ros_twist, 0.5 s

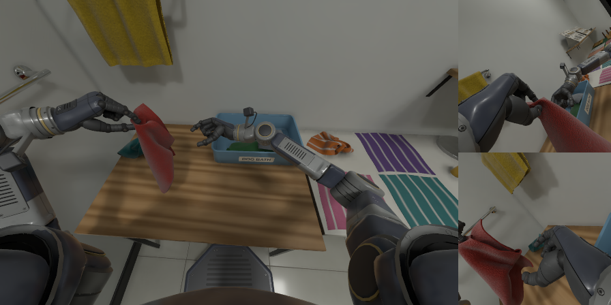R 487 114 224, -41 89 -21, 91 42 2, 39, tips 15 10 124, 15 83 125, 6 44 74, -10 40 66, -22 39 59. L 414 250 347, 36 -59 -72, -37 62 -69, 0, tips 17 -39 123, 16 -57 124, 6 -45 62, -10 -43 56, -22 -42 51. Base. Head 0 52. Camera 107 0 616, 61 0 -79, 0 -100 0

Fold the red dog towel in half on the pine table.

right_twist: {linear: {x: 0.039, y: 0.062, z: -0.006}, angular: {x: 0.07, y: -0.14, z: 0.59}}
right_gripper: {position: 0.028}
right_thumb: {thumb_x: 0.000, thumb_y: 0.007, thumb_z: 0.000}
right_index: {index_x: 0.000, index_y: -0.007, index_z: 0.000}
right_middle: {middle_x: 0.000, middle_y: 0.000, middle_z: 0.002}
right_ring: {ring_x: -0.001, ring_y: 0.000, ring_z: 0.002}
right_little: {little_x: 0.001, little_y: 0.000, little_z: 0.002}
left_twist: {linear: {x: 0.000, y: 0.001, z: 0.000}, angular: {x: 0.00, y: 0.00, z: 0.00}}
left_gripper: {position: 0.000}
left_thumb: {thumb_x: 0.000, thumb_y: 0.000, thumb_z: 0.000}
left_index: {index_x: 0.000, index_y: 0.000, index_z: 0.000}
left_middle: {middle_x: 0.000, middle_y: 0.000, middle_z: 0.000}
left_ring: {ring_x: 0.000, ring_y: 0.000, ring_z: 0.000}
left_little: {little_x: 0.000, little_y: 0.000, little_z: 0.000}
cmd_vel: {linear: {x: 0.000, y: 0.000}, angular: {z: 0.000}}
head: {pan: 0.00, tilt: 0.00}
